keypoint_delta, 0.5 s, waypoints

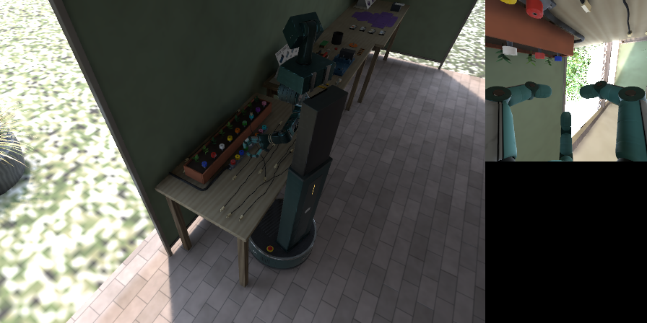R 0 1140 1164, -92 27 -28, 14 -45 -88, 49, tips 0 -33 140, 28 16 139, -28 16 139. Base. Camera 2154, -1 73 68, 100 1 0

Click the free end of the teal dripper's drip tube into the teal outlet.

R504504496507516493517524481t500500499i501500499m499500499 B500500500
